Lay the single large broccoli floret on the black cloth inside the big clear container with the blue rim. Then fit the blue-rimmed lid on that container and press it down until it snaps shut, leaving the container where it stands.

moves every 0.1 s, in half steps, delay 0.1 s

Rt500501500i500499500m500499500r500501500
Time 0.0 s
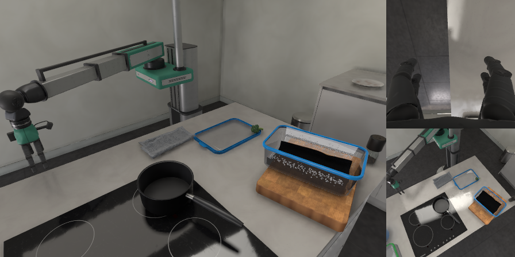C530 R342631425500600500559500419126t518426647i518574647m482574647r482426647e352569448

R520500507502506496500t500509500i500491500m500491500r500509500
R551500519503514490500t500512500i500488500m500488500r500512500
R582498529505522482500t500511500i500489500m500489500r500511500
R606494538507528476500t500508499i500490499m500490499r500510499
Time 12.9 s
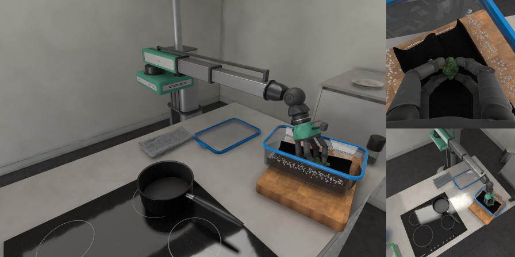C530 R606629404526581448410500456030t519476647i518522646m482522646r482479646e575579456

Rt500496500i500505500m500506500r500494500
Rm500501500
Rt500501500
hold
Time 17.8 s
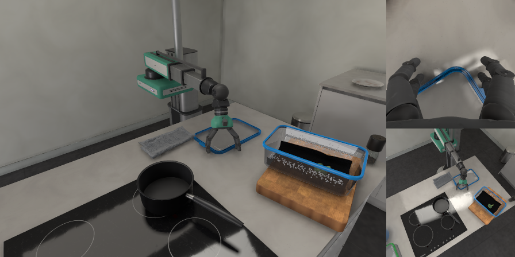C530 R530643450503593464400500492118t519433647i518567647m482567647r482433647e515586494

R503502520
R503500520
R505502512
R507502510
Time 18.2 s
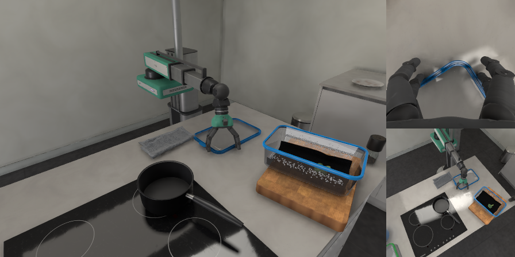C530 R530643453503593464400500492118t519433647i518567647m482567647r482433647e515586497

R509500510
R509498511
R507500512m500499500
R507500512
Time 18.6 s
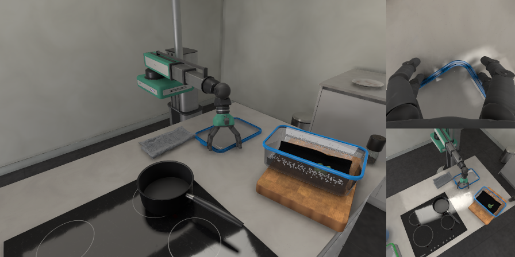C530 R532643456503593464400500492118t519433647i518567647m482568646r482433647e517586499

R507500512
R507500514m500499501
R507500514
R507500510m500498501
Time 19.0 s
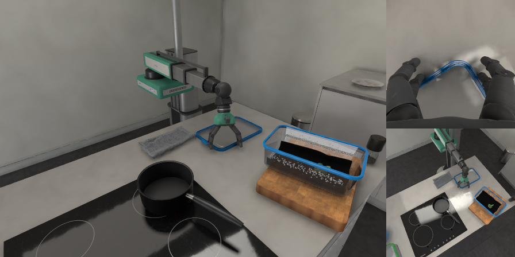C530 R534643459503593464400500492118t519433647i518567647m482568647r482433647e518586502

R504500506m500498500
R502500504
Rm500498500
hold
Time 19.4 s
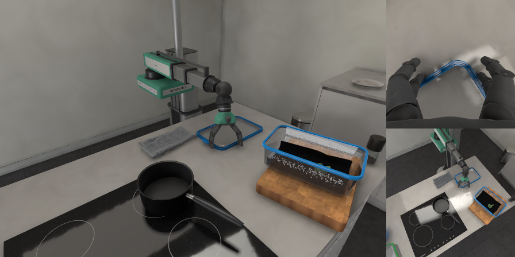C530 R534643460503593464400500492118t519433647i518567647m482567647r482433647e519586503

hold
R506500508
R511500517
R511500519
R509500511500498500500
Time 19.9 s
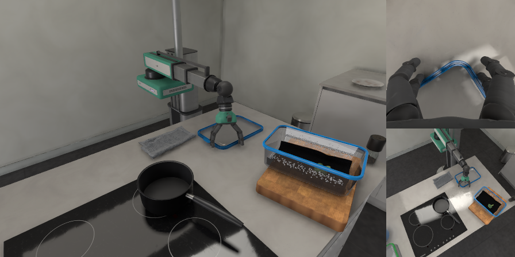C530 R536643463503593464400500492118t519433647i518567647m482566647r482433647e520586505

R508500492500490500500m500499500
R508500473500478500500m500500501
R514500473500472500500m500501500
R521500483500470500500
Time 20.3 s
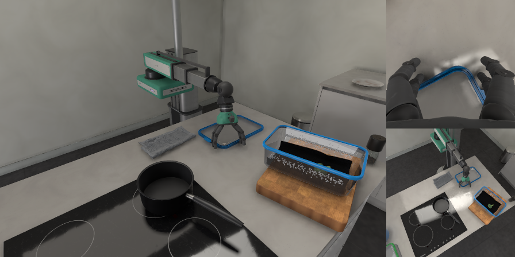C530 R538643460507593465402500481118t519433647i518567647m482566647r482433647e520586503

R527498490500468500500
R532500492500468500500
R538500500500468500500
R542500505500468500500
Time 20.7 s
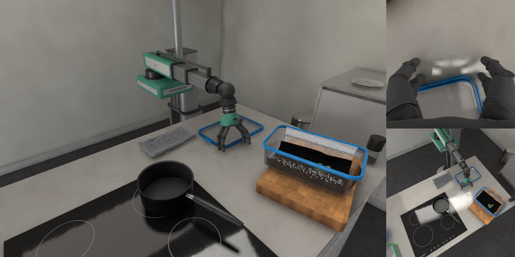C530 R546643458516593468411500455118t519433647i518567647m482567647r482433647e522586499

R545498515500472500500
R548500525502480498500
R542500538500488498500
R533500542
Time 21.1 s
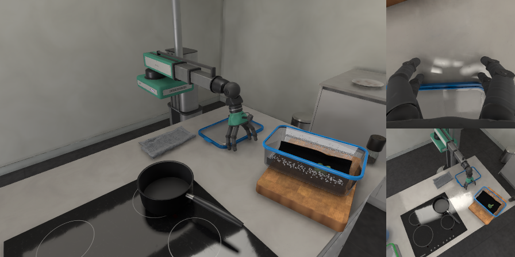C530 R555643462521593471419500441118t519433647i518567647m482567647r482433647e526586500

R510500537
R490500531
R472500538502500500500
R463500550
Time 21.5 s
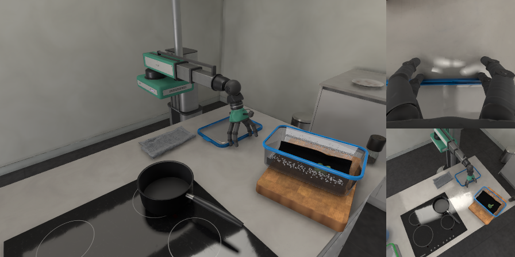C530 R556643470522593471420500441118t519433647i518567647m482567647r482433647e528586507

R454500561
R448500567
R442500570500504500500r500501500
R436500568500512500500
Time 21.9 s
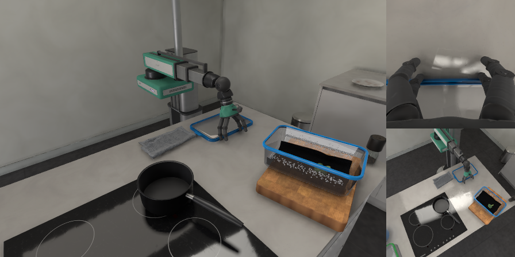C530 R545643484522593471419500441118t519433647i518567647m482567647r482433647e518586520

R425500559500522502500
R419500551500528502500
R421500547500530500500
R426500543500528500500
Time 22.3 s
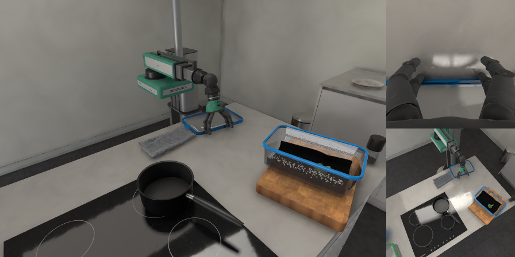C530 R528643497516593468410500456118t519433647i518567647m482567647r482434647e505586535

R438500538500524500500
R448500533500520502500
R460500528502516502500r500499500
R471500524502512500500
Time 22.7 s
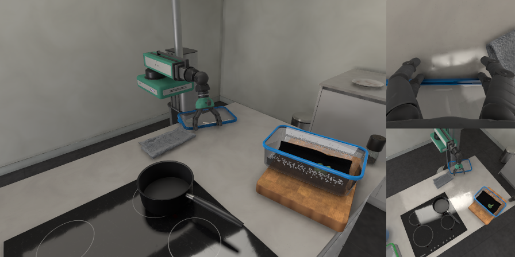C530 R514643505510593465404500472118t519433647i518567647m482567647r482433647e495586546

R481500517500508500500
R487500511500506500500
R492502504r500501500
hold
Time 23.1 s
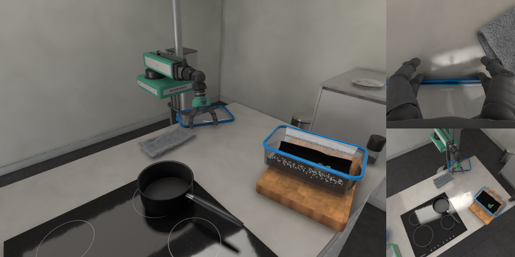C530 R510643508508593465402501478118t519433647i518567647m482567647r482432647e491586550

hold
hold
R521492485493488488500t500506500i500494500m500494500r500507500
R540482470485476477500t500512500i500489500m500488500r500512500
R538474460480466473500i500489500r500512500
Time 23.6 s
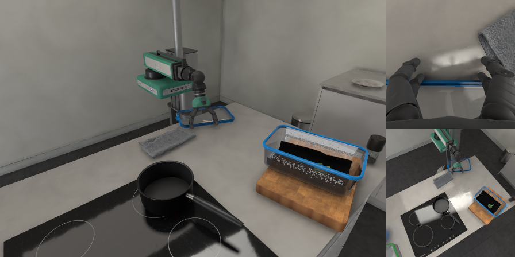C530 R512643507513592464403504475116t519434647i518566647m482566647r482435647e490586550

R529468456480458473500t500508500i500489500m500489500r500512500
R512470463481454479500t500505500i500489500m500488500r500512500
R495474476481454487500t500504500i500489500m500488500r500512500
R481478489483452491500t500505500i500489500m500488500r500512500
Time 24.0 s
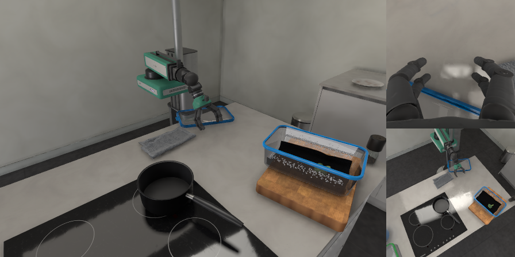C530 R519636498541582460417515446090t519446647i518552647m482551647r482450647e482586544

R474482500484448493500t500507500i500488500m500488500r500512500
R469482510484444495500t500508500i500488500m500488500r500512500
R465482518482442495500t500509500i500488500m500488500r500512500
R463478524478440493500t500509500i500488500m500488500r500511500
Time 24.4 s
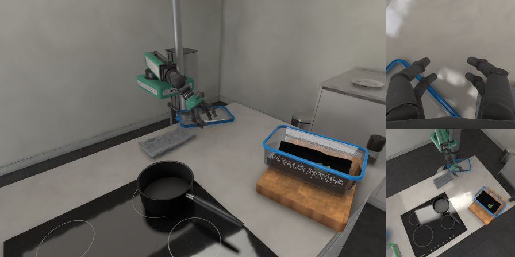C530 R514632498560575470445511417069t519454647i518538647m482537647r482464647e469586539

R462474530473438490500t500510500i500494500m500495500r500505500
R458468535467436486500t500512500i500494500m500495500r500505500
R454464535461434482500t500513500i500496500m500497500
R448460537455436481500t500503499i500492499m500492499r500507499
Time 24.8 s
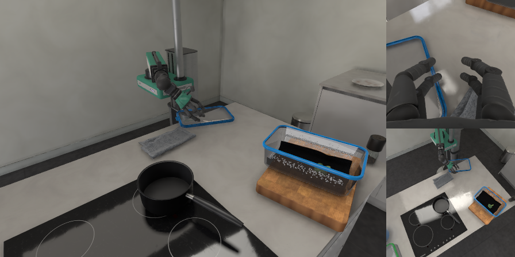C530 R505625506577563490496490401044t519468647i518528647m482527647r482473647e450586536

R446456537449438477500t500510497i500482495m500482495r500517495
R442454538442442473500t500503500i500499500m500500499r500499500
R436454536438446472500i500504501m500505501r500496501
R430454538432448470500t500499501
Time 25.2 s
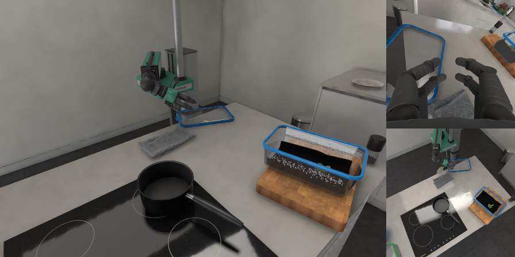C530 R492614514589546506532449420026t519476646i518518645m482518645r482482645e434586535

R426456541426452468500r500496501
R422460543424456469500
R422466543424458471500
R436476536436468476500
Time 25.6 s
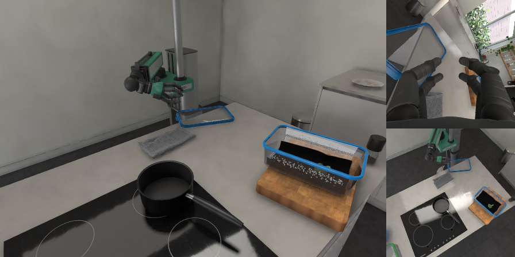C530 R477605523593532516535413467033t519475647i518524647m482525647r482476647e422586537

R454486527453478483500
R477496513475488491500
R494500502
hold
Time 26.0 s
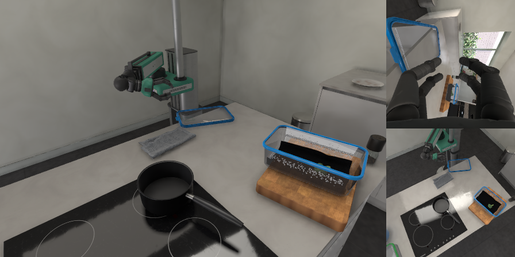C530 R466602529594526523525403506033t519475647i518525647m482525647r482476647e413586539

hold
R500500500500500500500
hold
R500506500
R500518500e502516498
R500530500e502528498
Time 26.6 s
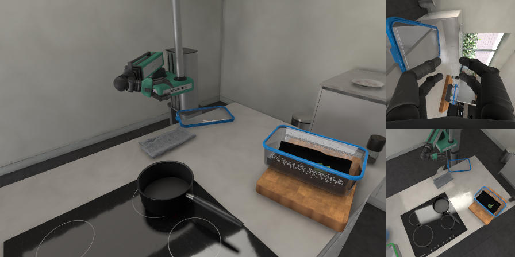C530 R466603529594526523525403506033t519475647i518525647m482525647r482476647e413588539

R500540500e502538498
R500548500e502542500
R500556500e502544500
R500554500e502542500
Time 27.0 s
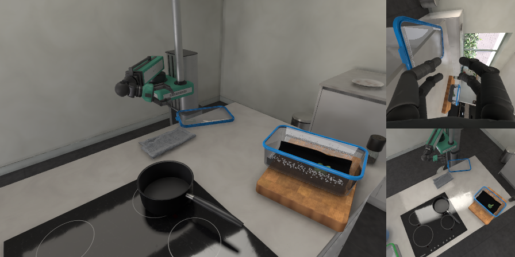C530 R466612529594526523526404506033t519475647i518525647m482525647r482476647e414597539

R500552500e502542498
R500548500e502542498
R500550500e502542498
R500548500e502542498
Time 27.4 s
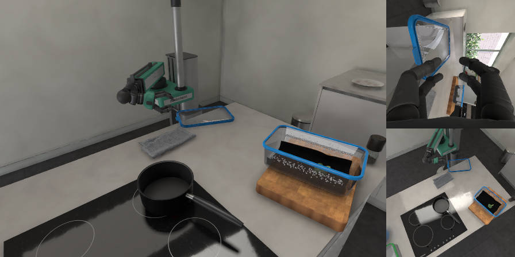C530 R467623529594527523526404506033t519475647i518525647m482525647r482476647e414607539

R500550500e502542498
R500548500e500542498
R500548500e500542498
R500550500e500542498
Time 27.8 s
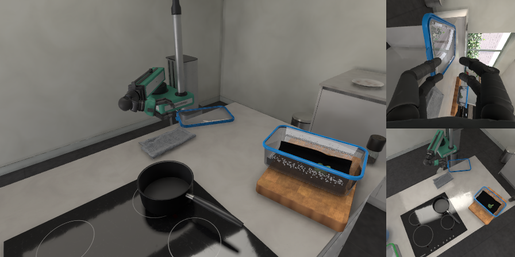C530 R467633529594527523527404506033t519475647i518525647m482525647r482476647e414617539

R500548500e500542498
R500548500e500542498
R500544500e500542498
R500536500e500542498
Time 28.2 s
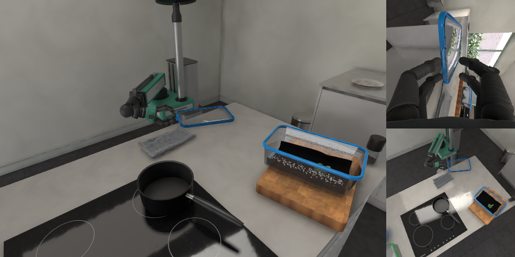C530 R467643529594527523526404506033t519475647i518525647m482525647r482476647e414627539

R500524500e500530498
R500510500
hold
hold
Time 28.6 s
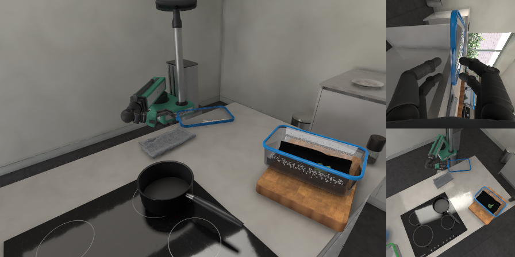C530 R467647529594526523525403506033t519475647i518525647m482525647r482476647e413631539

hold
R508500504500498500500t500502500i500498500m500497500r500502500
R516500507500494500500t500504499i500494499m500494499r500505499
R523500511500492500500t500502500i500498500m500498500r500502500
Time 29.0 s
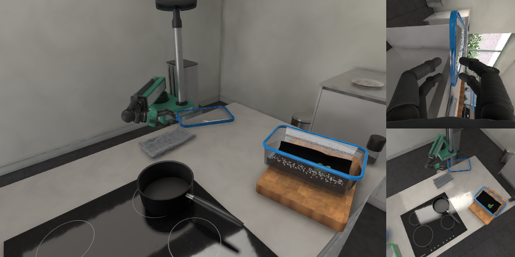C530 R468647530593526525525403507030t519477646i518523647m482523647r482477646e415631539

R525500513500492500500t500504499i500493498m500494498r500506498
R527500514500492500500t500500501i500501500m500501500r500499500
R527500514500492500500
R523500511500492500500r500497501
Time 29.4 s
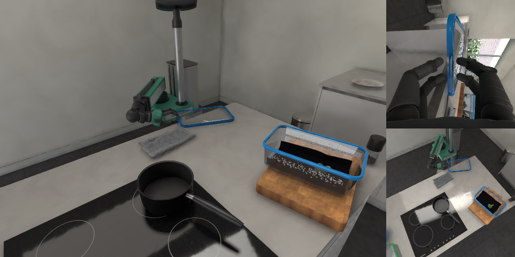C530 R474647533592526530525403508026t519478647i518520646m482521646r482479646e421631539

R516500507
R506500504500498500500
R502500502
hold
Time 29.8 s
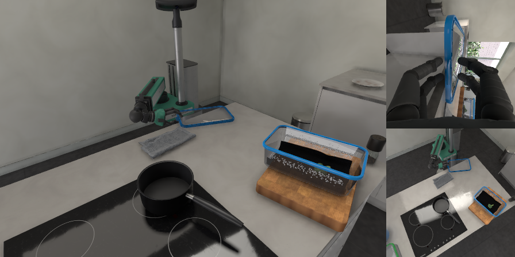C530 R476647534591526533524403509028t519478647i518522646m482522646r482478646e423631539

hold
Rt500505499i500497500m500497500r500504500
Rt500506499i500496500m500496500
Rr500504500
Rt500504500i500496500m500496500r500504500
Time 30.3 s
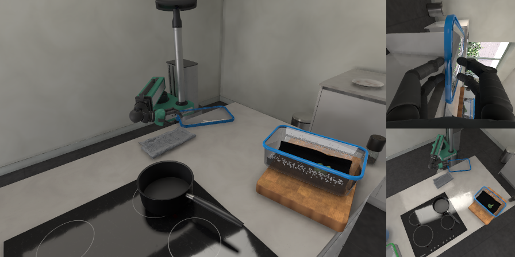C530 R476647534591526533524403509020t519483646i518519646m482519646r482481646e423631539

Rt500504500i500496500m500496500r500504500
Ri500496500m500496500r500504500
Rt500498500i500496500m500496500r500504500
Ri500496500m500496500r500504500
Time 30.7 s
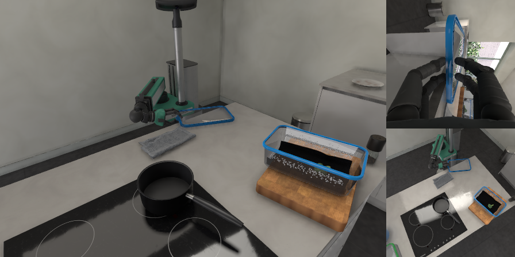C530 R476647534591526533524403509013t519486646i518515646m482515646r482485646e423631539

Ri500496500m500496500r500504500
Ri500496500m500496500r500505500
Ri500496500m500496500r500505500
Ri500496500m500496500r500501500
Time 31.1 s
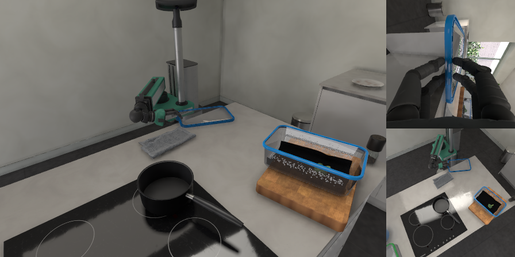C530 R476647534591526533524403509012t519483646i518511647m482511646r482488647e423631539

Ri500501500m500498500r500500499
Rt500509497i500488495m500488495r500514494
Rt500518492i500476486m500476486r500527485
Rt500524488i500467479m500467479r500535478
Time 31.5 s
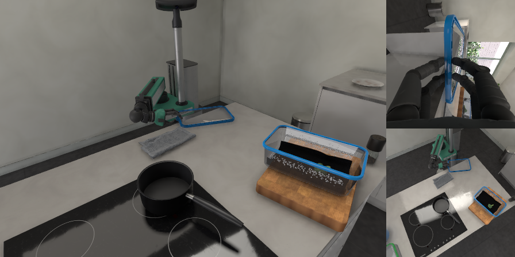C530 R476647534591526533524403509008t519485646i518509646m482509646r482490646e423631539

Rm500469480r500533479
Ri500471482m500471482r500531481
Rm500472483
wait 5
R498506500
hold
hold
R500504500
R500500500
R500490500e502486500
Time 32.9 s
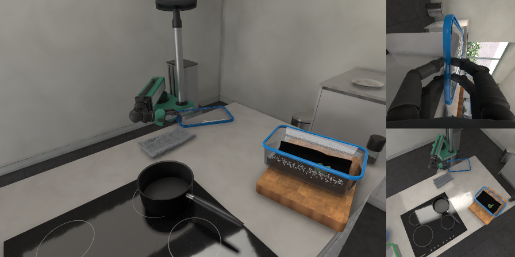C530 R476646534591525533524403509005t519486645i518506644m482506644r482492645e423631539

R500478500e502472500
R500468500e502462500
R500460500e500460500
R500450500e500458498
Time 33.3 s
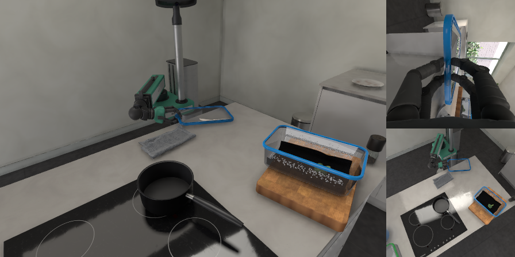C530 R476641534591525533524403508004t519487645i518507644m482506644r482492645e423626539

R500448500e500456498
R500452500498500504500e500458498
R500452500e500458498
R500452500e500458498
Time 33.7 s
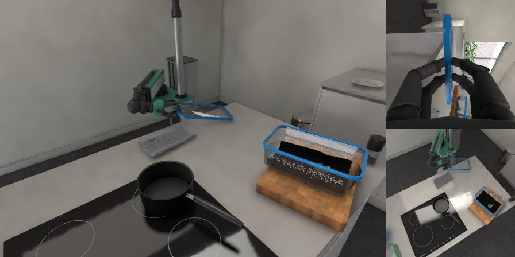C530 R476631534591524533523403508002t519488644i518507644m482506645r482492645e423616539

R500454500e500458498
R500454500e500458498
R500452500e500458498
R500452500t500516491m500470481r500531481e500458498
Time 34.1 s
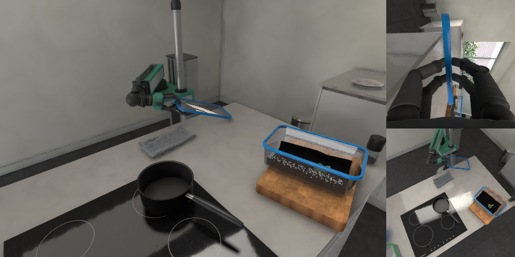C530 R476621534591524533523403508000t519490644i518506644m482507645r482493645e423606539

R500454500e500458498
R500452500e500458498
R500452500e500458498
R498452500e500458498
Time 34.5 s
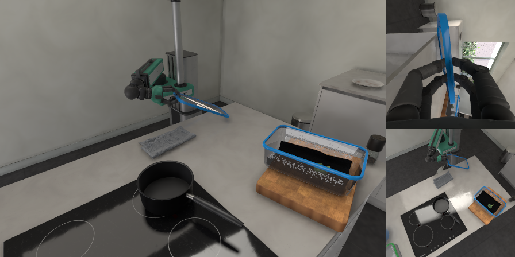C530 R476610534591525533523403508000t519491643i518506644m482508645r482493644e423593539

R500452500t500515492m500468479e500458498
R500450500e500458498
R500452500e500458498
R500458500e500458498
